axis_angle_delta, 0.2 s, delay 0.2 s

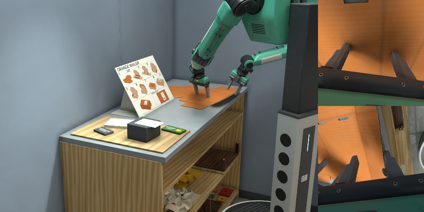R 497 -163 52, 40 15 -91, -85 -32 -43, 51. L 637 -41 17, 4 -26 -96, 99 14 0, 84. Base. Camera -1298 1627 730, 79 -54 -30, -57 -82 0

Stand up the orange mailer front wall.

right position: 4.6 1.7 3.2; rotation: 0.73 0.68 0.01 0.1; gripper: 5.0
left position: -0.4 0.2 -1.0; rotation: 0.56 0.67 -0.49 0.7; gripper: 8.4
base: 0.0 0.0 0.0
